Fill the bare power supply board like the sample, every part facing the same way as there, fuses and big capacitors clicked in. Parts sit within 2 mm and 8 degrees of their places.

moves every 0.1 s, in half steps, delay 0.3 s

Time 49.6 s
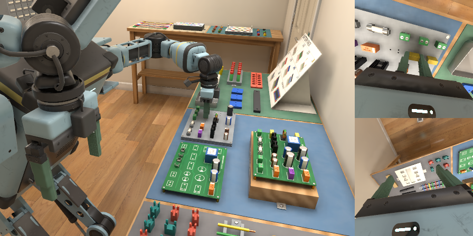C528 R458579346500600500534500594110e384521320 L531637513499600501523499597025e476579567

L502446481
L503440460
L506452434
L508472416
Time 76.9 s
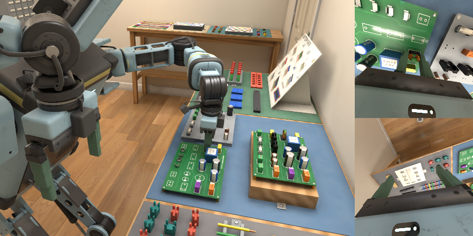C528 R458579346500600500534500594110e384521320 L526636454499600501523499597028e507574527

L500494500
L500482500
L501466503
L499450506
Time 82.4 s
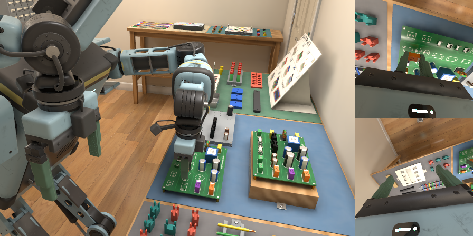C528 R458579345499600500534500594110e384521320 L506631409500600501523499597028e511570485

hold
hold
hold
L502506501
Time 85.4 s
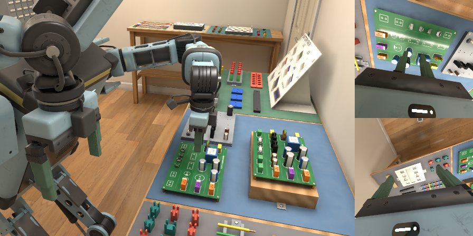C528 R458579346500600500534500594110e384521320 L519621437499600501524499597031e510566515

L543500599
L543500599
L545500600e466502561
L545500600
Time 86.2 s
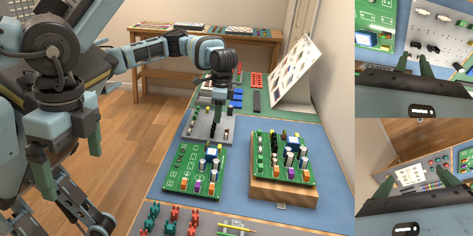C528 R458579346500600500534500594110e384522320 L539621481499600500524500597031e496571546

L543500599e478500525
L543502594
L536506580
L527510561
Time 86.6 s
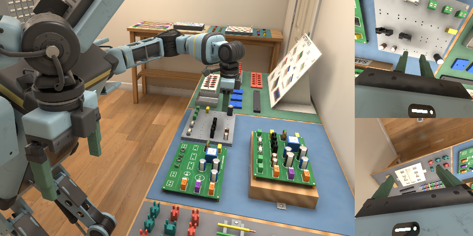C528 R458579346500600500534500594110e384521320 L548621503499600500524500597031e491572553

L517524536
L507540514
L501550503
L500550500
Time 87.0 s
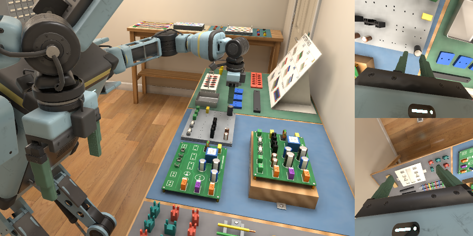C528 R458579346499600500534500594110e384521320 L556623519499600500523500597031e489574556

L501538498
L501524498
L500510500
hold
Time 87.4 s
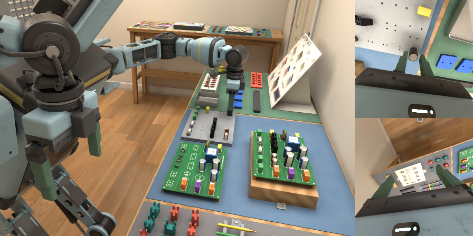C528 R458579346500600500534500594110e384521320 L556632519499600501523500597031e489577556

hold
hold
L500500500500500500495
hold
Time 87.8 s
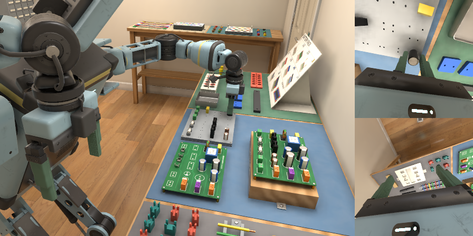C528 R458579346500600500534500594110e384521320 L556635519499600501523500597031e489578556

L500500500500500500495
hold
L500500500500500500495
hold
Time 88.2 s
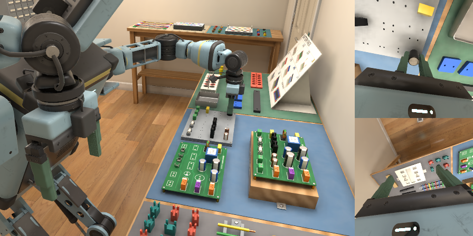C528 R458579346500600500534500594110e384521320 L556635519499600501523500597024e489578556

L501498498500500500495
L501496498500500500504
L499488497
L498480499
L496462494500506500500e500482500
L493442481500516500500
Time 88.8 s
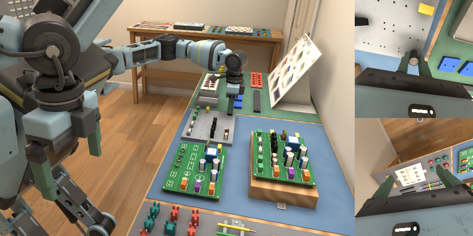C528 R458579346499600500534500594110e384521320 L556634519499600501524500597024e489577556

L486436458500534500500
L475446434500558500500
L467464413500576500500
L463484402500584500500e521486472
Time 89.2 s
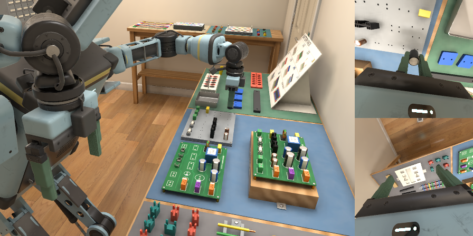C528 R458579346499600500534500594110e384521320 L554623515499600500537500593024e489574555

L460496399500590500500e526488468
L460498399499590502500e528490462
L461500397499590502500
L461500397500590500500
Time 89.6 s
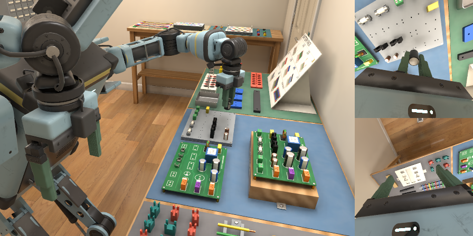C528 R458579346499600500534500594110e384521320 L546618494500600501585500553024e494571549

L461502399500590500500
L461500397499590502500e531490442
L461500397499590502500
L462498399498590499500
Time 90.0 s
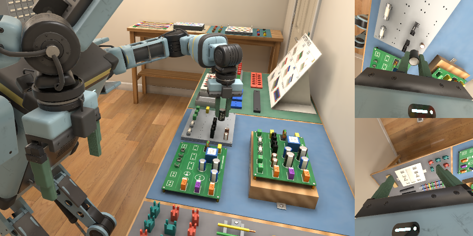C528 R458579346499600500534500594110e384521320 L538618471500600501599500487024e501570538

L462500399498590499500
L461500397500592500500e525496417
L461502397500590500500e522494413
L461504399498590499500e516498413
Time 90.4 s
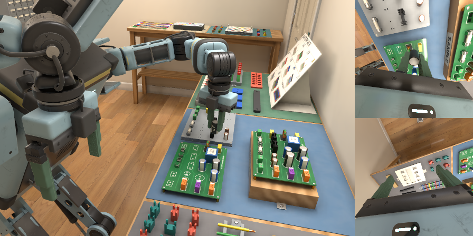C528 R458579346499600500534500594110e384521320 L529618449500600501567501426024e508569522

L463512406498584499500e510508419
L469524418500574500500e507516422
L478538437500556500500e503518444
L486548463500532500500
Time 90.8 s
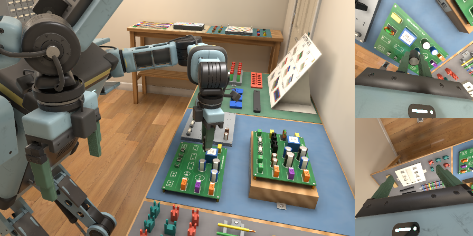C528 R458579346499600500534500594110e384521320 L520620427500600501506501400024e512569503

L494544484498514499500
L499530497
L500516500500502500500
hold
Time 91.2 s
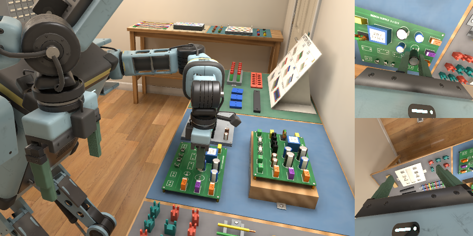C528 R458579345499600500534500594110e384521320 L517629417500600501477501403024e512573494

hold
hold
hold
L502506501
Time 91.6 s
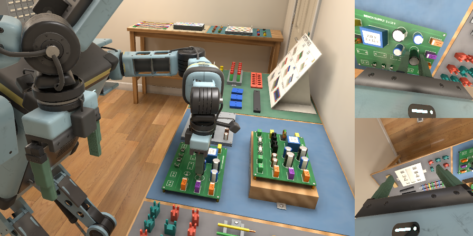C528 R458579346500600500534500594110e384521320 L517631417500600501476501403024e512575494

L502514501499498502500
L502514501
L502512501
L500512500
L500514500
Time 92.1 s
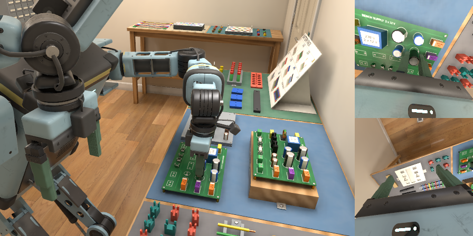C528 R458579346499600500534500594110e384521320 L517633417499600501477500403024e513576494

hold
hold
L498504499500502500500
L499494497
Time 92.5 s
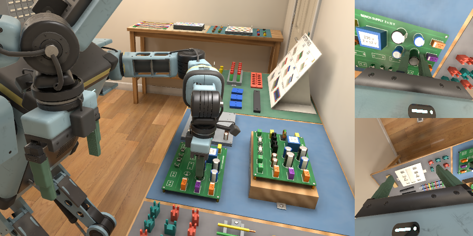C528 R457579346500600500534500594110e384521320 L517633417500600500477500403024e513576494

L499492497
L500496500
L500504500
L500508500
L500512500
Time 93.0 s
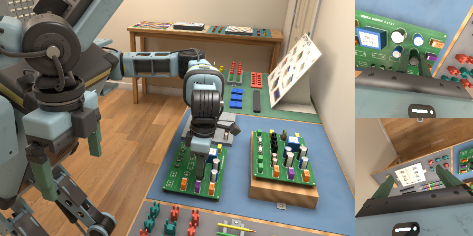C528 R458579346499600500534500594110e384521320 L517632417500600500477500403024e513576494

L500512500
L500508500
hold
hold
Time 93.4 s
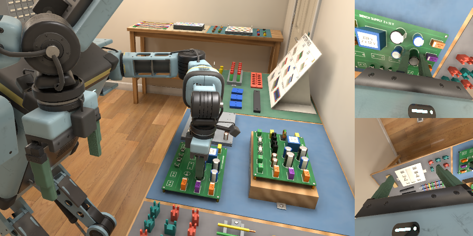C528 R458579346500600500534500594110e384521320 L517634417500600500476500403024e513577494

L500510500500500500490
L500514500
L500522500
L500530500
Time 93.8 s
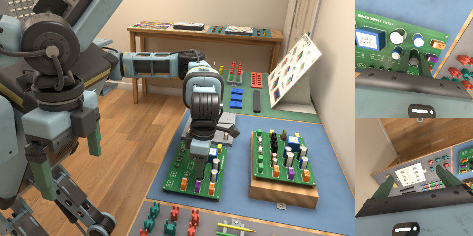C528 R458579346500600500534500594110e384521320 L517635417500600500476500403024e513577494

L500530500
L500528500
L500518500
L500506500e500496500
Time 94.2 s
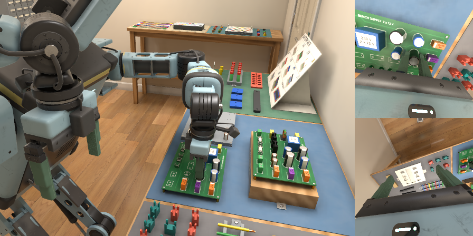C528 R457579346500600500534500594110e384521320 L517635417500600500477500403023e513578494

L500500500e500494500
L500494500e500496500
Le499494502
hold
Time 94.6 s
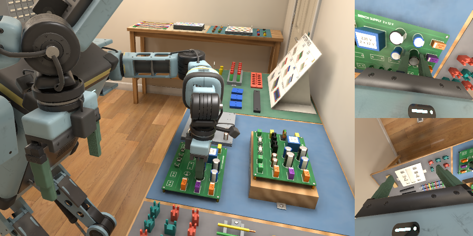C528 R458579346499600500534500594110e384521320 L517635417500600500476500403023e513577494

hold
hold
L500494500500500500510
L500494500500500500507
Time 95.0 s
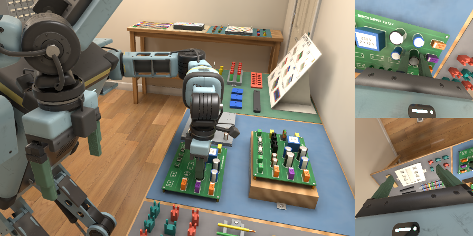C528 R458579346500600500534500594110e384521320 L517635417500600500476500403023e513576494

L497496501
L500490500
L500476500
L501456503
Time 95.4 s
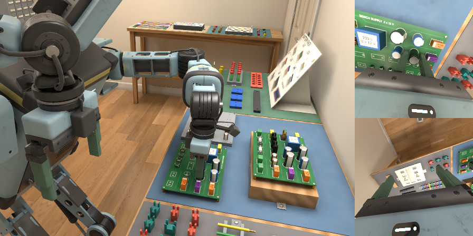C528 R458579346500600500534500594110e384521320 L517634417500600500476500403030e513576494

L503444508
L512452527
L522468548499500502493
L530486569e497492565
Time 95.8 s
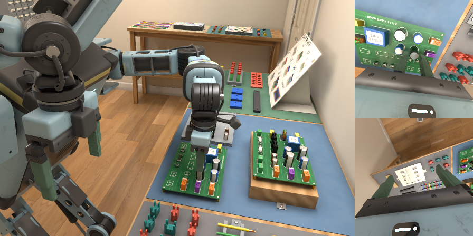C528 R458579346500600500534500594110e384521320 L517625418500600500476500403030e512572495

L537498583
L541500589
L542502592
L542502592e483500571
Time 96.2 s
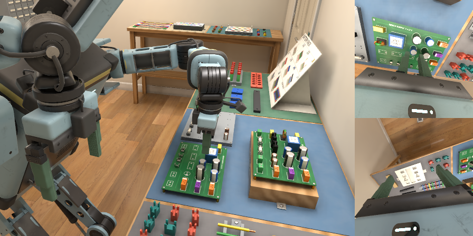C528 R458579346499600500534500594110e384522320 L524621432499600500477499403023e512570508

L542502592503500499500
L542500592
L542504592
L542502592
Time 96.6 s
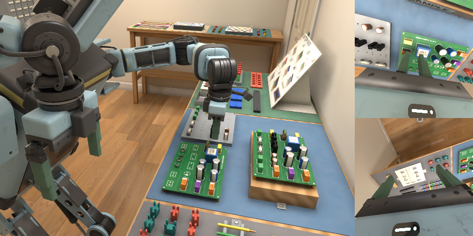C528 R458579346500600500534500594110e384521320 L533621452500600500476500403023e508571524

L540502586e474502552
L533508572
L525516555
L516532533
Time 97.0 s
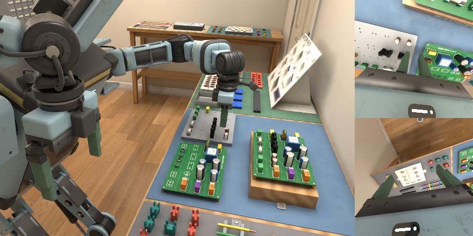C528 R458579346500600500534500594110e384521320 L542621472499600500476500403023e502573537

L507546514
L501554503
L500552500
L500540500
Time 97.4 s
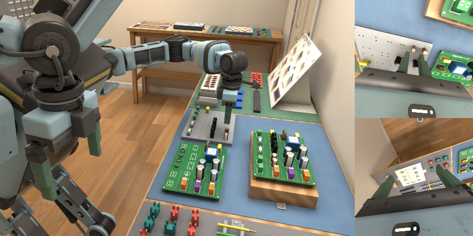C528 R458579346500600500534500594110e384521320 L546628480499600500476500403023e500576541

L500524500
L500510500
hold
hold
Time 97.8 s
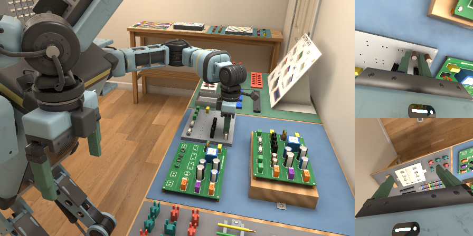C528 R458579346499600500534500594110e384521320 L546637480499600501476500403023e500580542

L500500500500500500495
hold
L500500500500500500495
L500500500500500500495
hold
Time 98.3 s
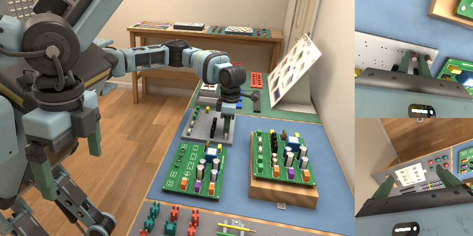C528 R458579346500600500534500594110e384521320 L546637480500600501476501403018e500580542

L500500500500500500495
hold
L500500500500500500495
L501498498500500500504
L501496498
L501492498
L498484499e500490500
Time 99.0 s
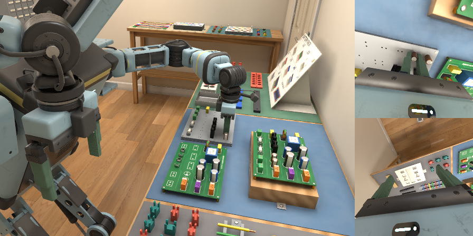C528 R458579346500600500534500594110e384521320 L546637480500600501476501403015e500580541

L498474499500498500500e501484498
L493458490500492500500e502482496
L487444476500484500500e504476491
L472454454500470500500
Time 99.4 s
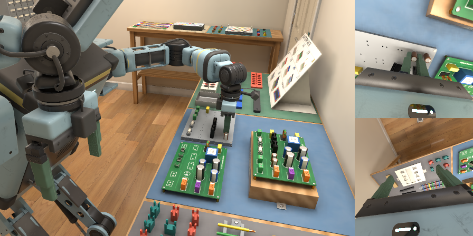C528 R458579346500600500534500594110e384521320 L546634480500600501477501403015e500578541

L461470436500456500500
L453488424499448502500
L452496417499444502500
L450500416500442500500e523488449
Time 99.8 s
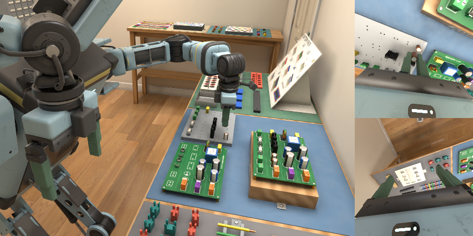C528 R458579346500600500534500594110e384521320 L542625473500600501494501400015e501575539

Re500500500 L448500417500442500500
L448498417500442500500
L449498413500440500500
L449506415499440502500
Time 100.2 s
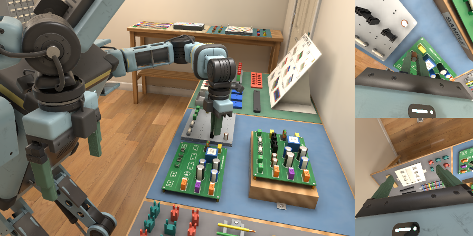C528 R458579346499600500534500594110e384522320 L529624453500600501541501409015e507572526

L450500416499442502500
L450500418500442500500
L449502420500442500500
L454508426500448500500
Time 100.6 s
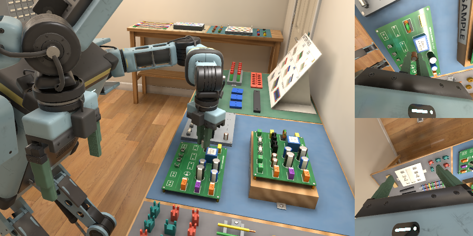C528 R458579346499600500534500594110e384521320 L519624436500600501573501432015e510570514

L462516439500456500500e500496438
L476530461498470499500
L489538480498484499500
L496534494
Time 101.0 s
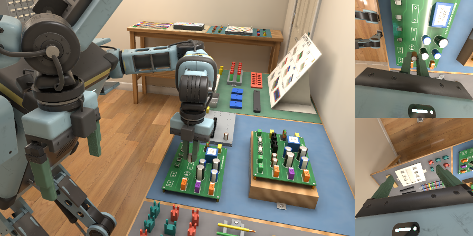C528 R458579346500600500534500594110e384521320 L508625418500600502595501470015e512569494

L499520497
L500510500
hold
hold
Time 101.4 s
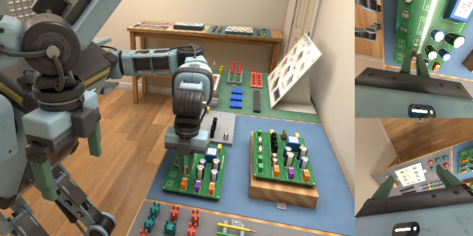C528 R458579346499600500534500594110e384521320 L506632415500600501597500477015e512573491

hold
L501506498
L501510498
L501512498
L500512500
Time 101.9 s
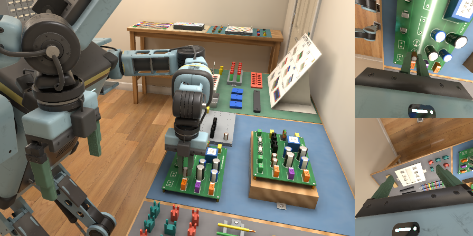C528 R458579346500600500534500594110e384521320 L506633415500600501597500477015e512573491

L500514500
L500516500
hold
hold
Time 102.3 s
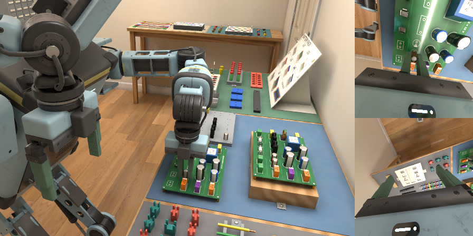C528 R458579346500600500534500594110e384521320 L507635415500600501597500477015e512574491

L499506502
L498496504
L498494504
hold
L500502500
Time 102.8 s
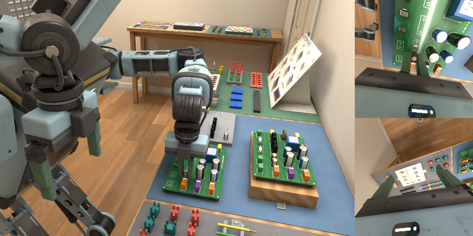C528 R458579346500600500534500594110e384521320 L506635415500600501597500477015e512574491

L503508499
L500512500
L500512500
L500508500
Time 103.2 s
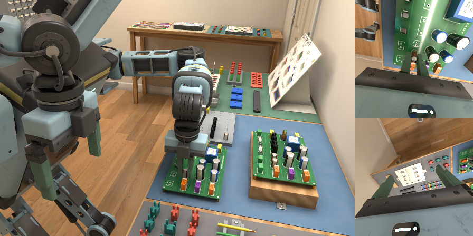C528 R458579346500600500534500594110e384521320 L506634415500600501597500477015e512575491

hold
hold
L500502500500500500510
L500502500500500500506
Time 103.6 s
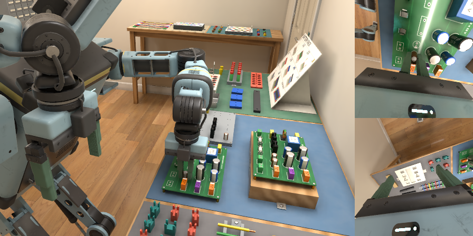C528 R458579346500600500534500594110e384521320 L506636415500600501597500477015e512575491

hold
hold
hold
L500488500
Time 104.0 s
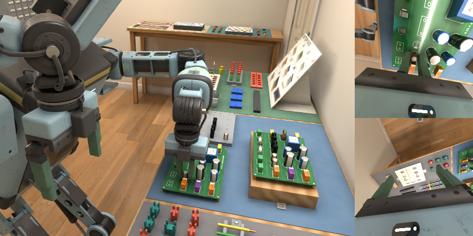C528 R458579346499600500534500594110e384521320 L506636415500600501597500477021e512575491

L500474500e499480502
L503458503e498472504
L505448509e498470510
L515456525
L528476544500500500503
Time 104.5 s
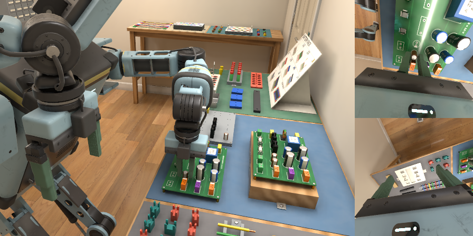C528 R458579346499600500534500594110e384521320 L507633415500600501597500477021e512572492

L542492563
L553496577
L557500583
L556500585e489502572
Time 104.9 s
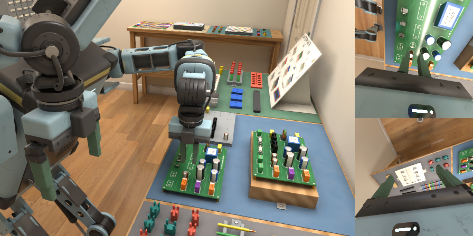C528 R458579346500600500534500594110e384521320 L510625420500600501597500477022e512569497

L556500585e485500572
L557500583e483502567
L559500584
L559500584
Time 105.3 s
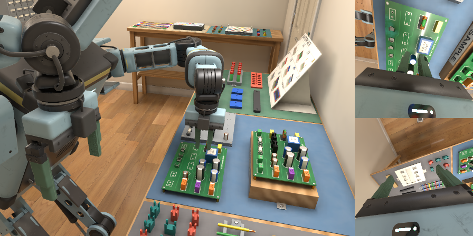C528 R458579346499600500534500594110e384521320 L524625440500600500597500476024e510571518

L555502582
L550506578
L541520560e486504531
L530532540e492508518
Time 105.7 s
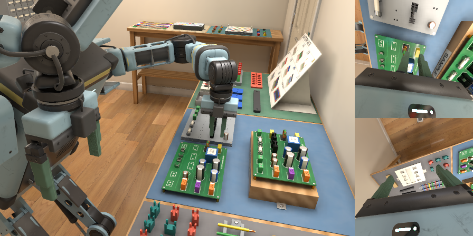C528 R458579346500600500534500594110e384521320 L536625459500600500597500476024e505572531

L515542520
L503548508
L500538500
L500524500
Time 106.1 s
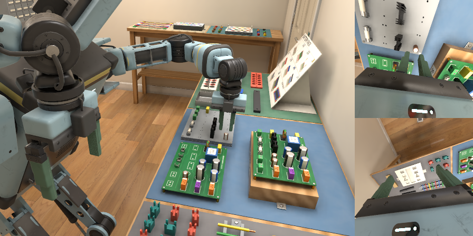C528 R458579346499600500534500594110e384521320 L544630471499600500597501476024e503575536

L500510500
hold
hold
hold
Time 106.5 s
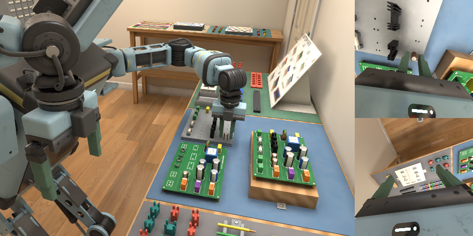C528 R458579346500600500534500594110e384521320 L544637471500600501597501476024e503578536

L501500498500500500495
hold
L500500500500500500495
L499500502500500500495
L500500500500500500495
